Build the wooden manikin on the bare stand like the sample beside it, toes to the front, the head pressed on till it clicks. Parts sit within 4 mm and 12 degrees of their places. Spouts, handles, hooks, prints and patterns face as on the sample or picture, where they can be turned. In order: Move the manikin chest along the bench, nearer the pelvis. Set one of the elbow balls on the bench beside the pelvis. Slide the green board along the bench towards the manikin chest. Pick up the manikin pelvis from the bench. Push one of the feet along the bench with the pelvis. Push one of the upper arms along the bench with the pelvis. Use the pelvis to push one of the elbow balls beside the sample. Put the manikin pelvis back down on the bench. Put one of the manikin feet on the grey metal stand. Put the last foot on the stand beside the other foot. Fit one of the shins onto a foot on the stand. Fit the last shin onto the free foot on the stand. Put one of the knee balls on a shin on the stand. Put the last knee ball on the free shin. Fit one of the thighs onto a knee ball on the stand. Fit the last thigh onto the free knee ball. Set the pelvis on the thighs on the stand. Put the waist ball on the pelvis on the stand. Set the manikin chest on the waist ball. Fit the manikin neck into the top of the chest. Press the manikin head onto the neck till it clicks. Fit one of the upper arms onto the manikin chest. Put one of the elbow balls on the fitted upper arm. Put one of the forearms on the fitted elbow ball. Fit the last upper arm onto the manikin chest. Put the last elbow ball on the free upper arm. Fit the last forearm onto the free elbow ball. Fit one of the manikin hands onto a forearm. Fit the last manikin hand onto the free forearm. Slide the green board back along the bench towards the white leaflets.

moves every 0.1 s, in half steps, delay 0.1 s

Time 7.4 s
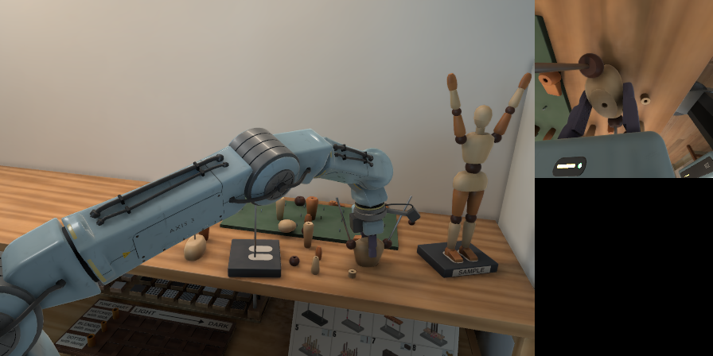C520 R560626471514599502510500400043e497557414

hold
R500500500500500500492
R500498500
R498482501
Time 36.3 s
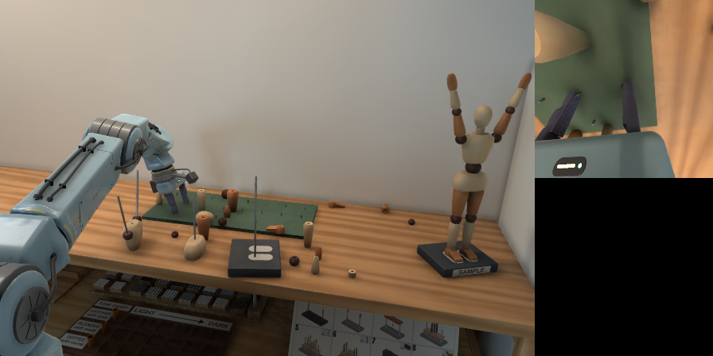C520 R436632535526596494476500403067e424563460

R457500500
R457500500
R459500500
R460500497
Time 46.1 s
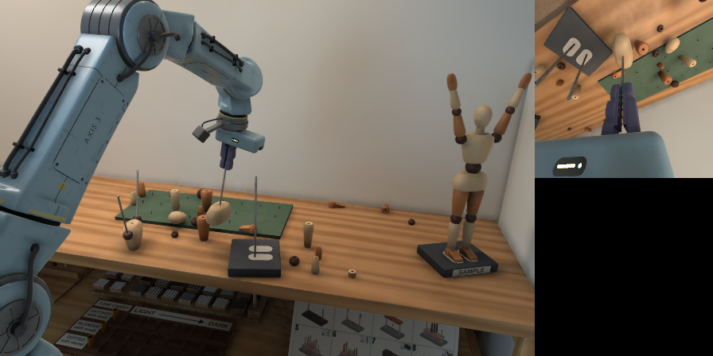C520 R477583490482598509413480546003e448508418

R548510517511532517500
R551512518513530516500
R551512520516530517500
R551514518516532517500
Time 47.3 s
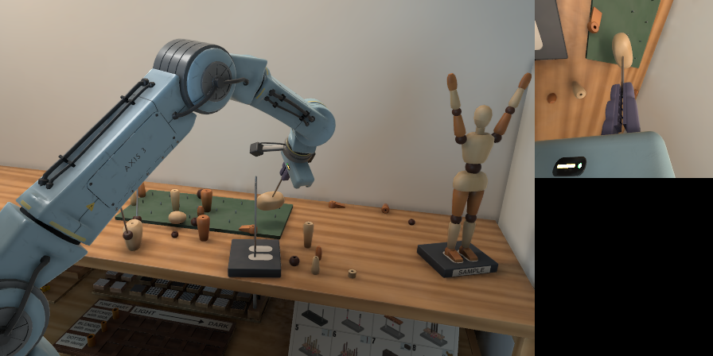C520 R511591504476577560472436572003e472523417

R552516522522532506500
R551516524521532504500
R552516526522530502500
R552516526524530501500
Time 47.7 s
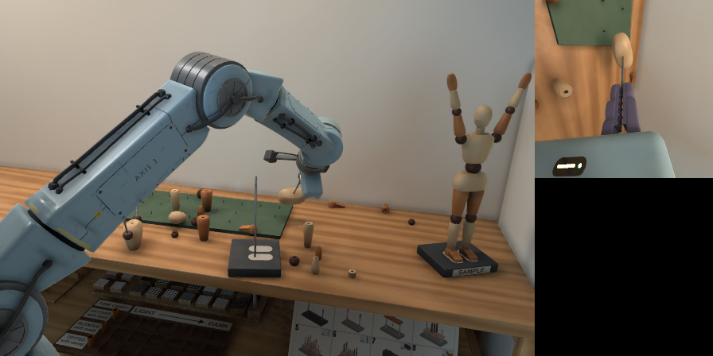C520 R522595509490565575491424564003e478528415

R553518528522530502500
R552520532522530500500
R558524541521530498500
R561526548520526496500
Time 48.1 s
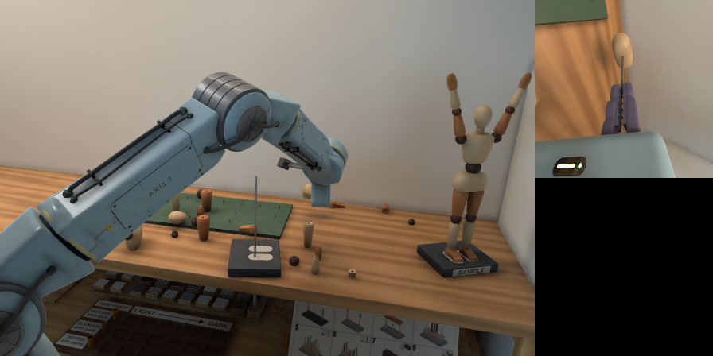C520 R534599516508552585505414551003e486535414

R551526555514518497500
R534520551508510499500
R517510541504504498500
R510508528
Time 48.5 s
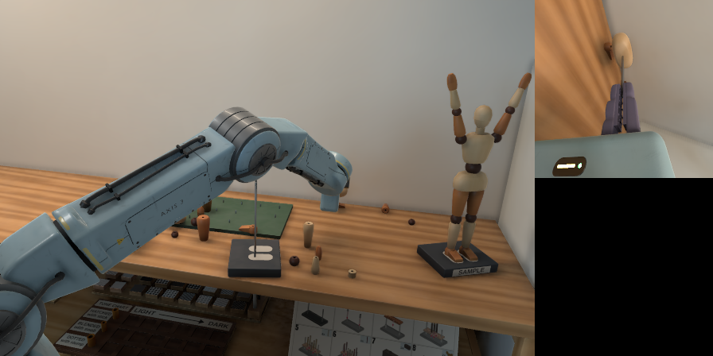C520 R544604526519544588510410543003e490550420

R504504520
R501502513
R500500506502500499500
hold
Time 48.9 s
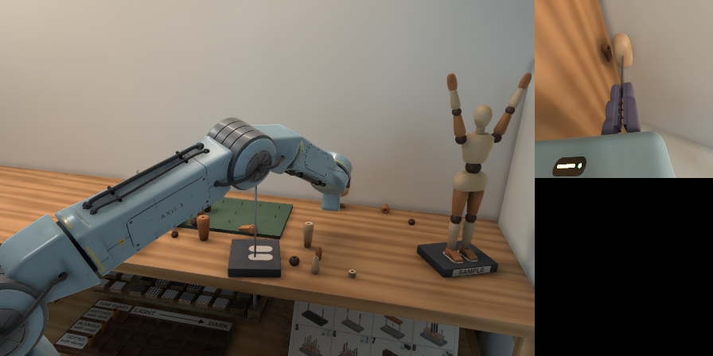C520 R545605530519544588510410543003e488555425

hold
R500498500
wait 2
R501500508502500499500
R502504516504500498500
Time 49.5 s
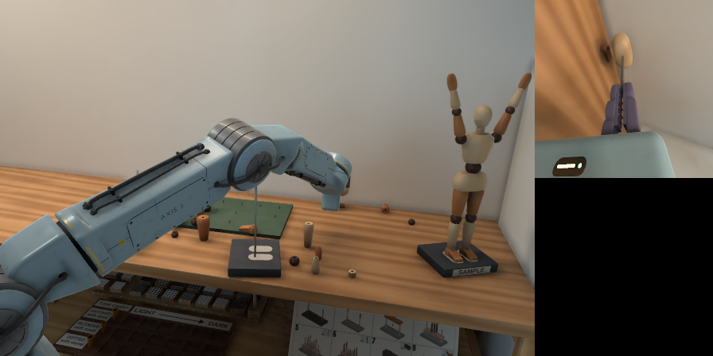C520 R546605530519544588510410543003e488555425

R502512525504500500500
R504518526506500500500
R502524521
R503526512
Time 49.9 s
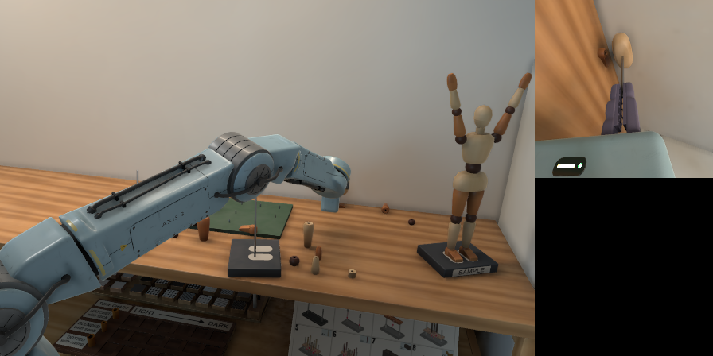C520 R546608535520541589509409540003e488562429

R502520504
R501516502
R500508500
R500504500
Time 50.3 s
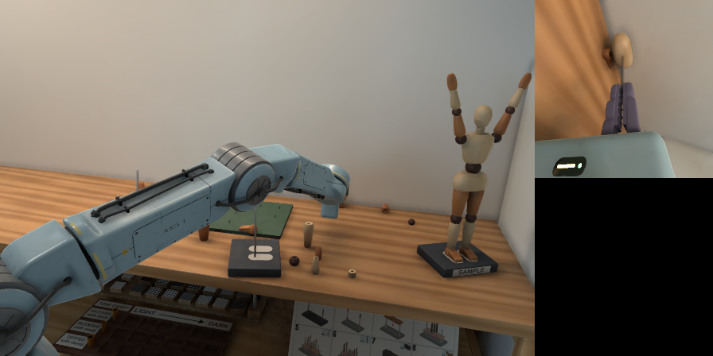C520 R546612536520541589509409540003e488567430

R502502499
hold
hold
hold
R498498496500500500500
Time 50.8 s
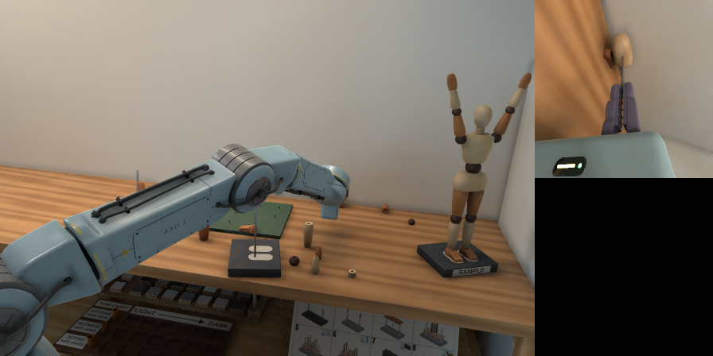C520 R546613536520541589509409540003e488568430

R496496491498500501500
R495492483494502502500
R495492476492502501500
R496490474492500501500
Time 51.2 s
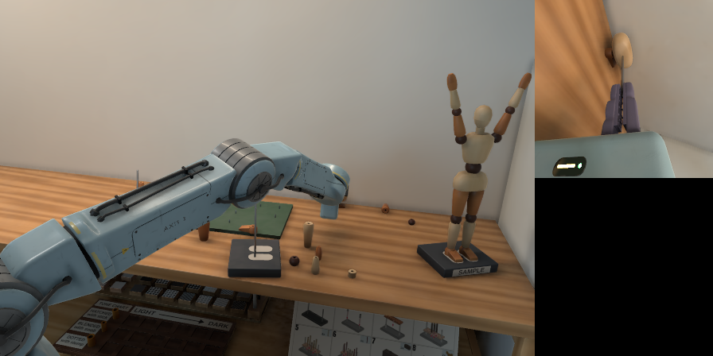C520 R546612534520543588510410542003e488564429

R495490472490500502500
R493490473490502502500
R494490474492502501500
R496492476492500501500
